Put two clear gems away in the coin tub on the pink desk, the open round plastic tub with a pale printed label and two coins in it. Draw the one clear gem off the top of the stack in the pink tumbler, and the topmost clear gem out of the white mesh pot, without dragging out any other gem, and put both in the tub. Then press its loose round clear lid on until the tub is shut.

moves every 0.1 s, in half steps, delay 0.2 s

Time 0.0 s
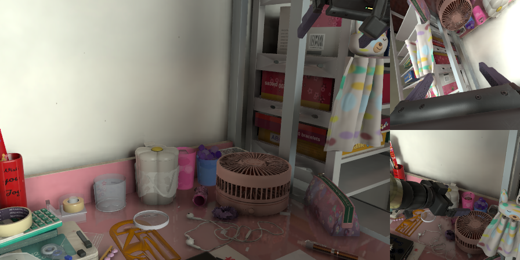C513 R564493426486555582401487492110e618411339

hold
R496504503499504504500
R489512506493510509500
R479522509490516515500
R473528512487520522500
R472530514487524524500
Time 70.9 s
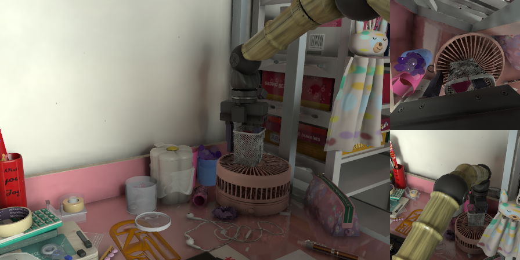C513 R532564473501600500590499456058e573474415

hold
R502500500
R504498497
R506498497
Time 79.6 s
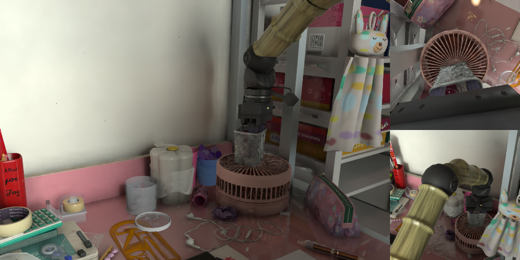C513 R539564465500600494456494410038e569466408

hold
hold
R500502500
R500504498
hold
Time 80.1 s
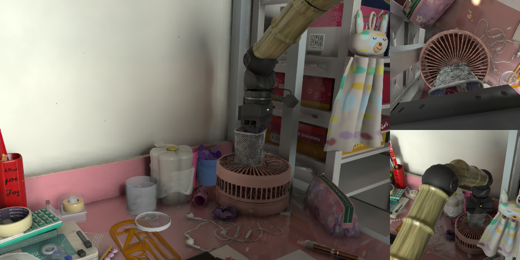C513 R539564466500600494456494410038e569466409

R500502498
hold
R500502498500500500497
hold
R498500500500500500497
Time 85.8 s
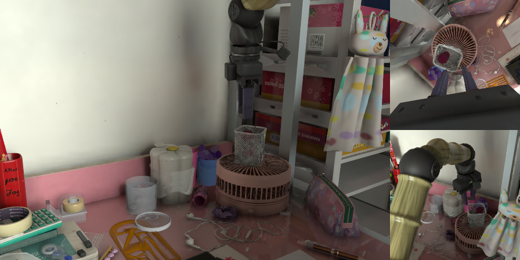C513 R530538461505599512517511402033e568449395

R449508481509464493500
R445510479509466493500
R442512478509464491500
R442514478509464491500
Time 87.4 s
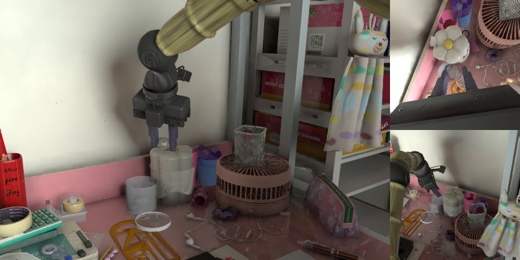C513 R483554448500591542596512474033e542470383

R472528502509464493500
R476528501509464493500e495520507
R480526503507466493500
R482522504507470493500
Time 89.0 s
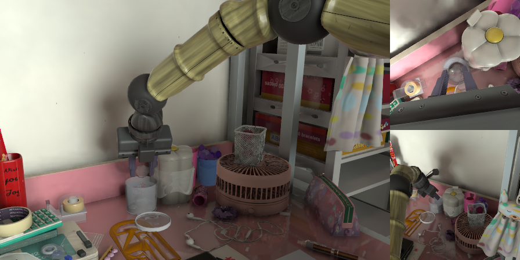C513 R470571451486586549596500528033e538484385

R497530508
R497532508
R497528506
R498516502
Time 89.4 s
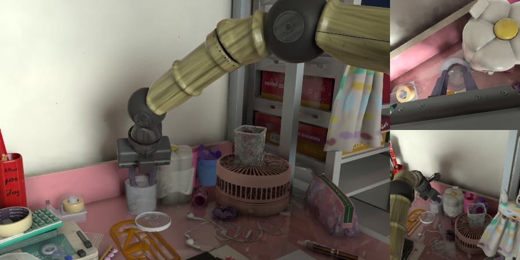C513 R470579453486586549596500527033e537493387

R500504500500500500514
R500500500
hold
hold
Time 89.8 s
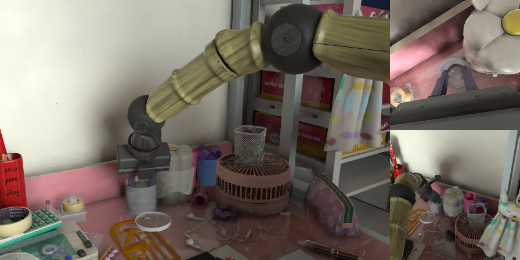C513 R470581453486586550596500527039e537495387

hold
hold
hold
hold
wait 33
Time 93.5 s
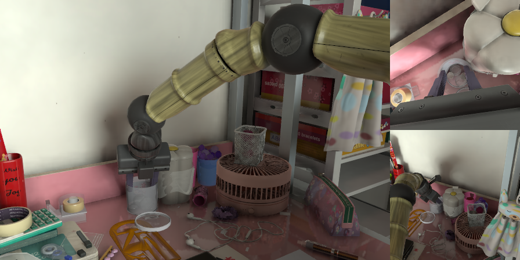C513 R470581453486586550596500527042e537495387

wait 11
R494500499500494500500
R487500496500488500500
R483500494500484500500
R479500493500482500500
R477502493500480500500
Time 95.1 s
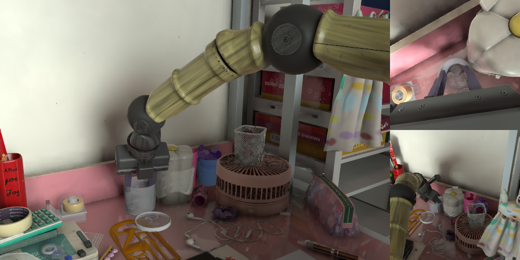C513 R467581453482586548594500534042e538495388

R477502493500478500500
R475502493500476500500
R475502493500476500500
R477502493500478500500
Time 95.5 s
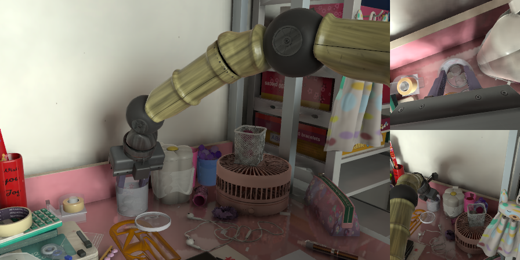C513 R462581451475586545587500549042e538497389

R479502493500480500500
R481502495498482500500
R485502496498486500500
R492502497500492500500
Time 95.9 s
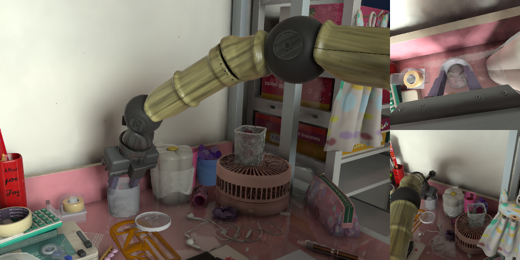C513 R458581450468586541579500562042e539500392

hold
hold
hold
R502502500500500500490
hold
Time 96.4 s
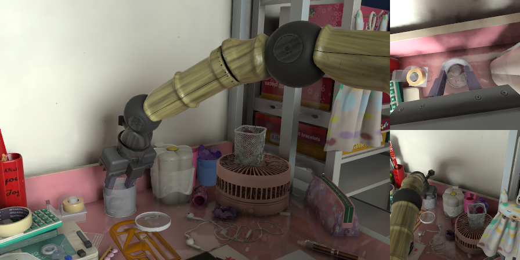C513 R457581450467586540576500564042e540500392

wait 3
R500500500
hold
hold
R503478495
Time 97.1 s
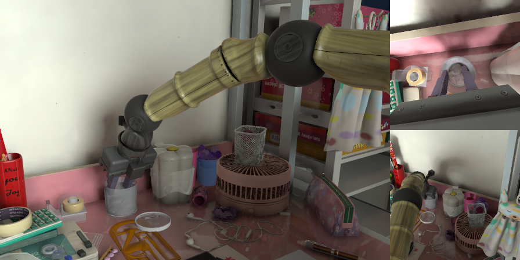C513 R457581450467586540576500565032e540500392

R511456490500502500500
R522440481500504502500
R536450469500508502500
R555484458504514501500
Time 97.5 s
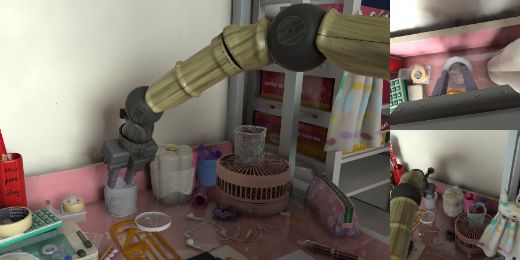C513 R459574447467586540577500563032e541489391

R570522450504520501500
R568544454504520501500
R560550466502518502540
R545548476502514500540
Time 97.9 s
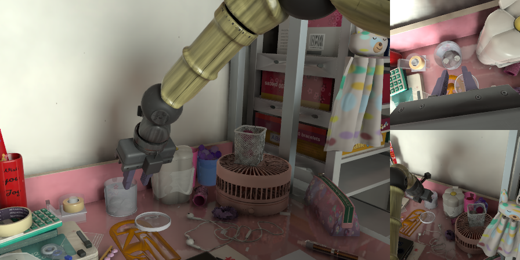C513 R472576438471584546584500554032e537475377

R532542484502510500540
R519528489502506500533
R507512495
hold
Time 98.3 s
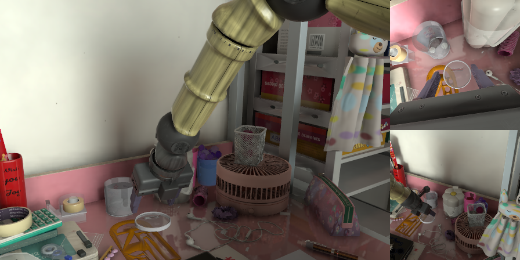C513 R479584433474583549588500547095e532478367

hold
hold
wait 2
R498512502
R495526505
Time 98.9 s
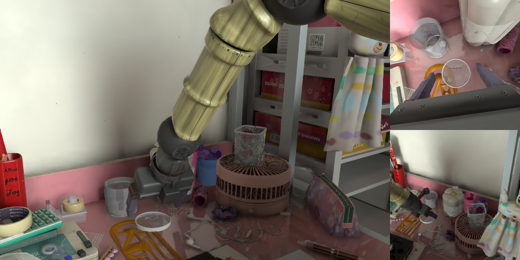C513 R479585433474583549588500547097e532478367

R493534507
R493528507
R497516505
hold
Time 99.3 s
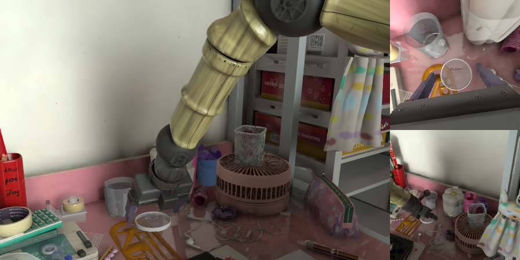C513 R478590434474583549588500547097e531484368

hold
R502500500500500500475
hold
hold
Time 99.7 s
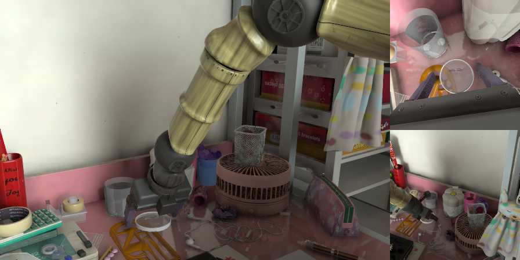C513 R477591435474583549588500547094e530485369

hold
hold
R500500500500500500492
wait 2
R502480500504500501500
R502456500508500503500
R500432500513500506500
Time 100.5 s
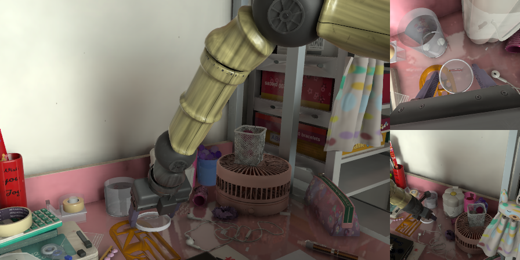C513 R478591435474583550588500547079e530484367

R499420504515500506500
R487420512515500506500
R472428520515500506500
R461458527513502504500
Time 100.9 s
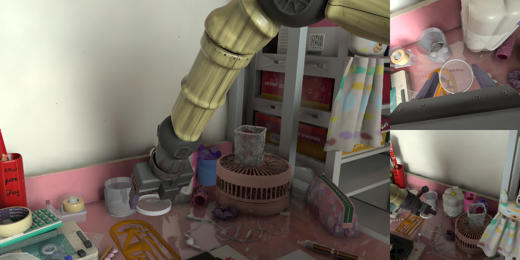C513 R477577435471577557588499547079e530476357

R452486533508500503500
R451500537504500501500e501532548
R452502533502500502500e503532554
R454502531502500502500
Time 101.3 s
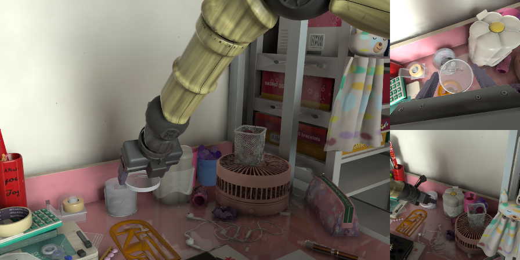C513 R470569441469572563589498546079e529478358

R457502526502498502500
R472500518
R489500508
hold
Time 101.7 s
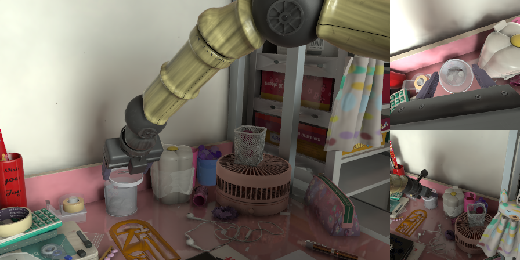C513 R459570448468570564588498547079e531487370

hold
hold
hold
hold
R498506500504500501500
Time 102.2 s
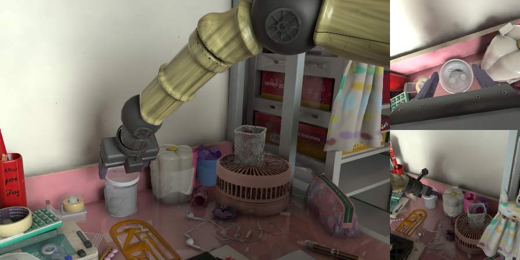C513 R459569449468570564588498547079e531487371

R496514501506502503500
R496516503
R495510507
R497506508
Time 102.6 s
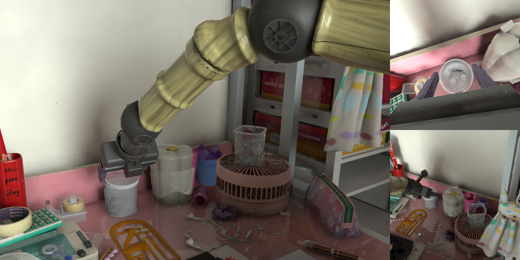C513 R458572449468568566589498546079e529491368

R495504509498498498500
R493506507491498493500
R495506509485500492500
R497508508481500491500
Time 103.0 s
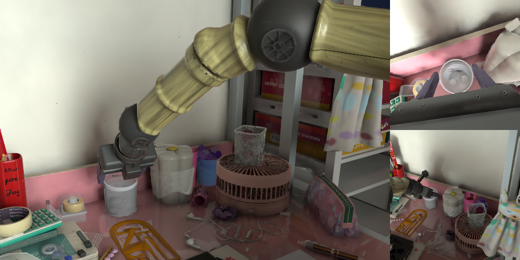C513 R457573451469570564588497547079e531493373

R497508505481500491500
R496510503483500490500
R498508500485500492500
R500506500
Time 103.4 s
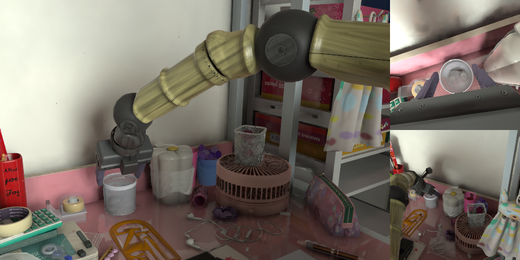C513 R456575452474580554588497547079e535500384

hold
hold
R502504498500500500510
R502502498500500500507
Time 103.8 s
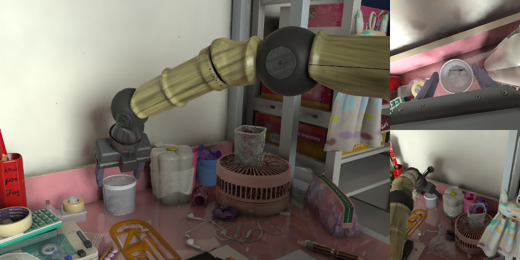C513 R456575452476583551588497547079e535503385

hold
hold
hold
R498488500
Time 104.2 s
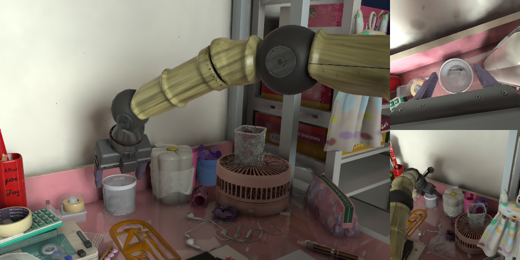C513 R457576452476583551588497547086e535502385

R500478500
R500474500
R500482500500500500460
R500492500498496500460
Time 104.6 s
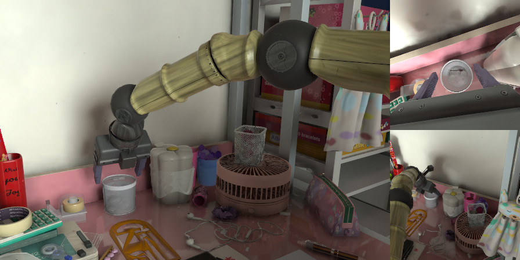C513 R456572452476582551588497547086e535500385

R500500500496492501460
R500508500494490501474
R500514500496492503500
R500520500498494502500
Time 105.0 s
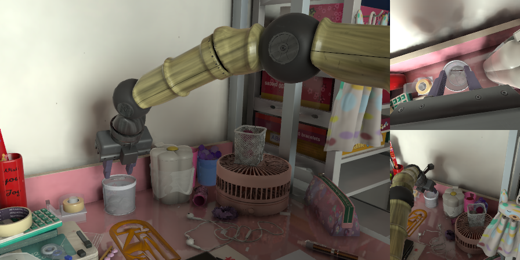C513 R456572452473584548586499551030e537498387

R500522498
R502526498
R502534500
R502542500
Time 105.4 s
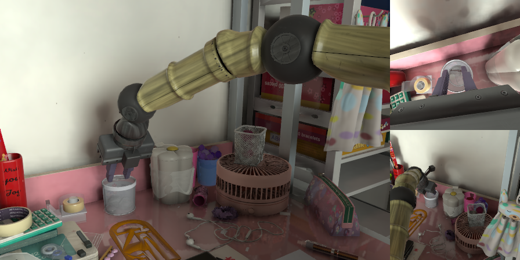C513 R456574452470583547585500553030e537499388

R502548498
R502554498
R502558498
R502560498
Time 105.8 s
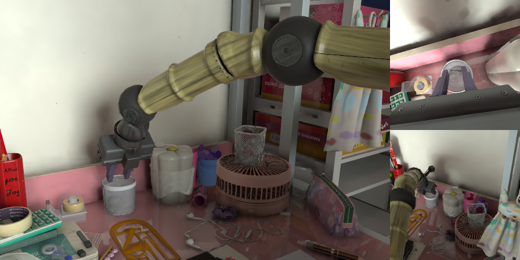C513 R456574452469582548585500553030e537500387

R502562498
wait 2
R502546498
R502528498
R502510498
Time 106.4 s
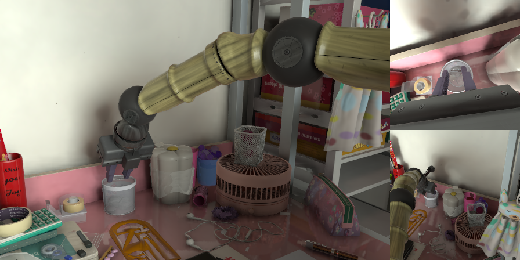C513 R456574452469582549585500553030e537500387

R502494500495502497500
R502488500498508498500
R502484500502514502540
R502490498502510502540
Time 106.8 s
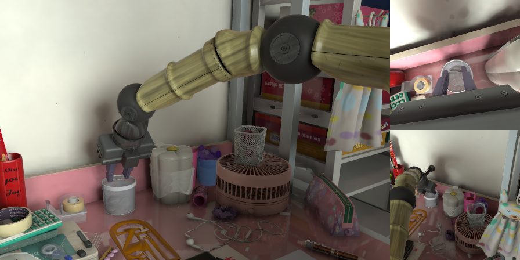C513 R456573452472584547585500552030e537499387

R500496500502504502540
R500500502500502500538
hold
hold
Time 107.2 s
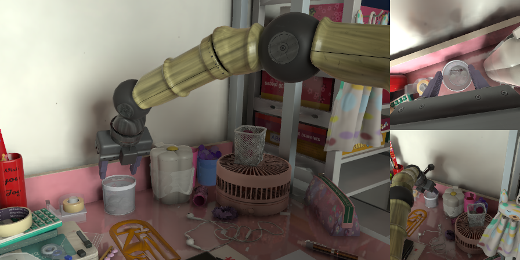C513 R456572452474583550588500547080e536498386

hold
R502504500
R500508500
R500512500
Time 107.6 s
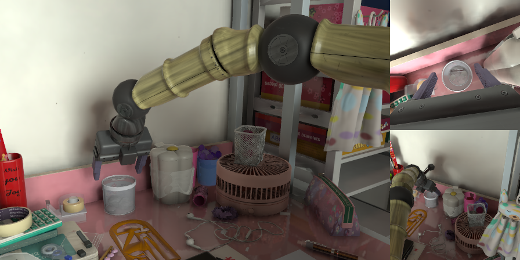C513 R456572452474583549588500547089e536499386

R500514500
R502516500
R500514500
R500508498
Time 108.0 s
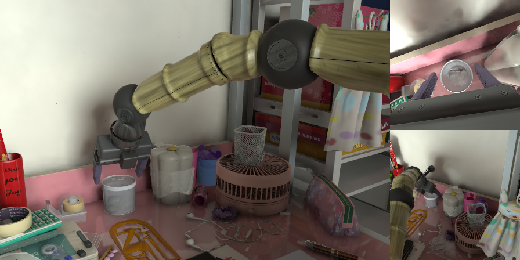C513 R456575452474583549588500547089e536501386

R500502498
hold
R500500500500500500484
hold
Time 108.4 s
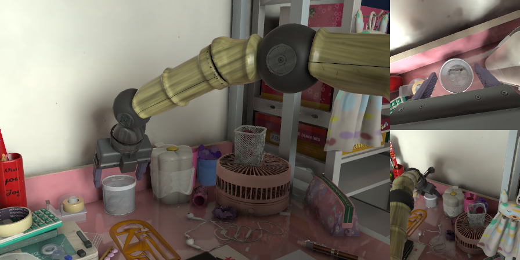C513 R456576452474583549588500547089e536502386

hold
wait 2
R500496500500500500494
R500494500
R500492500
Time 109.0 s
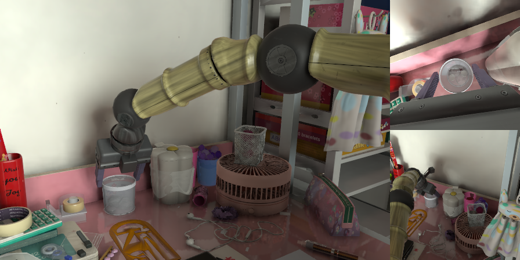C513 R456576452474583549588500547079e536502386

hold
hold
hold
hold
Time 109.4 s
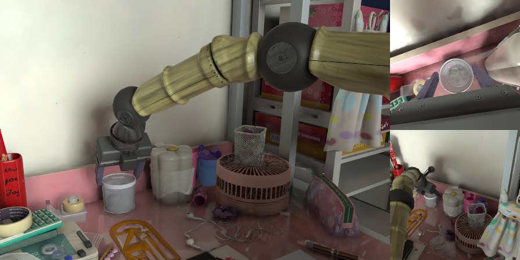C513 R456575452474583549588500547079e536501386

R500500500
R500502500
R500504500
R500504500
hold
R502500500500500500512
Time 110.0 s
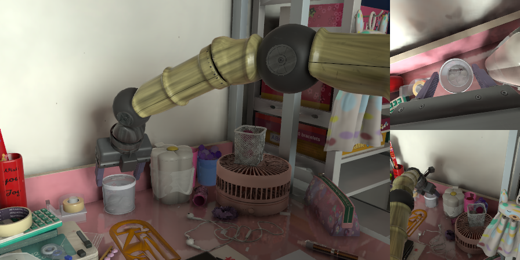C513 R456576452474583549588500547079e536502386

hold
R500498500
hold
hold
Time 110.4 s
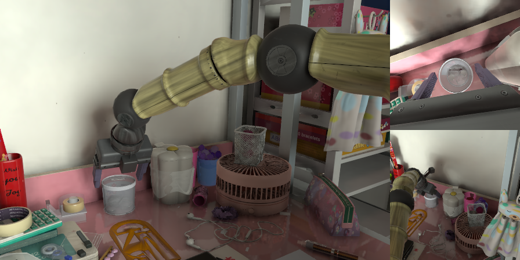C513 R456576452474583549588500547091e536502386

hold
R503478494
R509454489
R519428491500502500500
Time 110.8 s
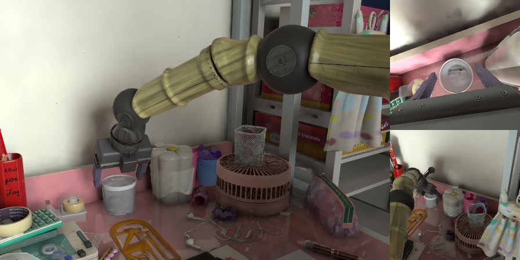C513 R456575452474583549588500547091e536500386

R530416496500506500500
R541406505502510500500
R552408509502512500500
R565418515500516500500e536410497
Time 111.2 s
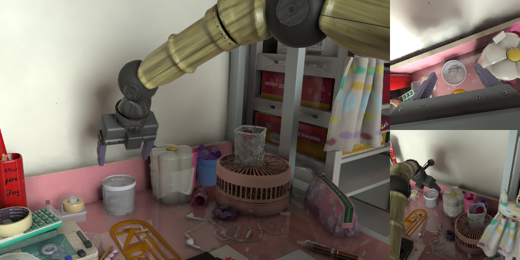C513 R462557451476583551590500543091e539480383

R577432520500518500500e540416497
R590446520502522500500e539422489
R598456521502524500500e536432485
R600462523502524500500
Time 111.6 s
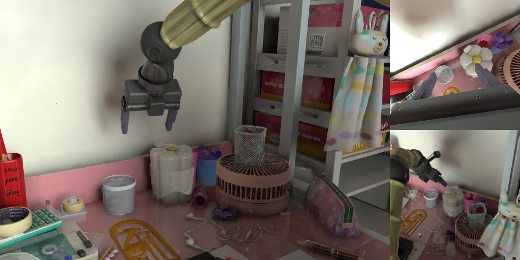C513 R479542454482582554595500531091e547461381

R602464524502524500500
R600462523502524500500
R600462521502526500460
R600466521502526500460
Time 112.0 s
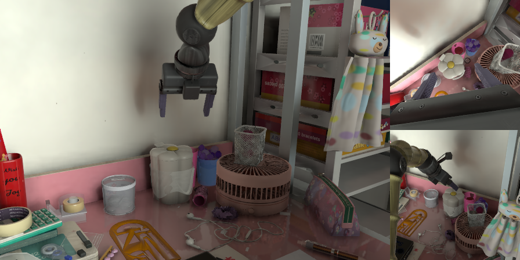C513 R500534459492581558599500514091e554448378

R598472523502524498460
R592490522502522498464
R583514519502520500500
R567534515502516500500
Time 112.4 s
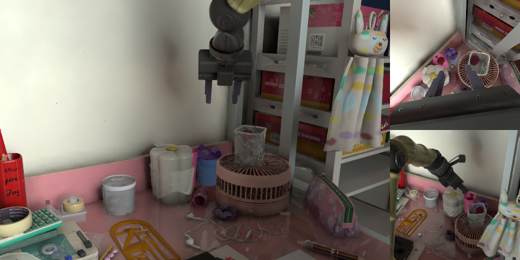C513 R519529463501580559600500498040e560442376

R548546514500512500500
R536550511500508500500
R529546508500506500500
R517528504500504498500
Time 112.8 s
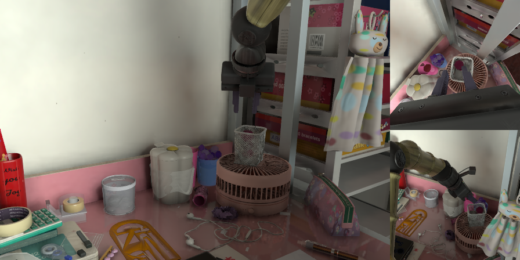C513 R533538466508580559599500486032e559444377

R506512501
hold
hold
hold
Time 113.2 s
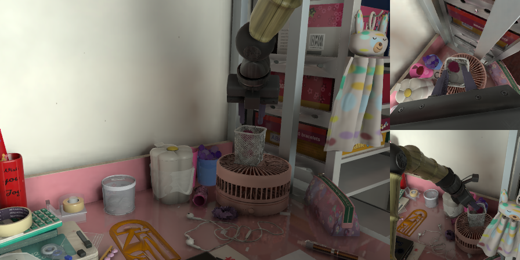C513 R535542467510580559599499485032e557446378

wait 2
R501506506500502500500
R502516512
R502522512500502500500
R501522508
R501518504
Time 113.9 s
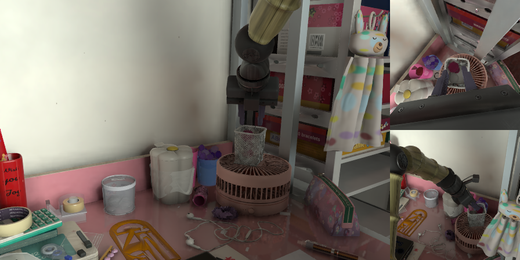C513 R535544468510580559599499484032e556448380

R500516502
R500510500500502500500
R500504500500502500513
hold
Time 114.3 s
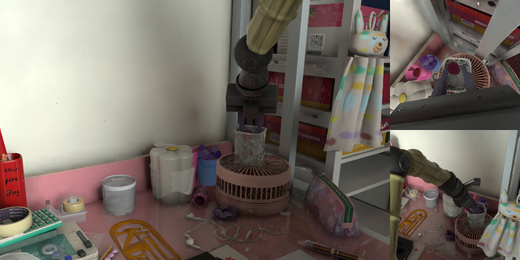C513 R536548469511580559599499483032e554450380

hold
hold
hold
hold
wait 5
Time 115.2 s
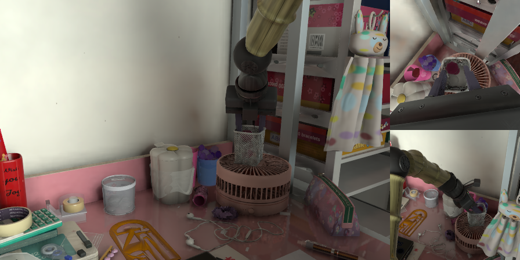C513 R535549469511580559598499482041e554451381

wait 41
R500496500
R500492500
R500480502
R499472508500502502500
R498474531502510502500
R495484553500518500500e508524543
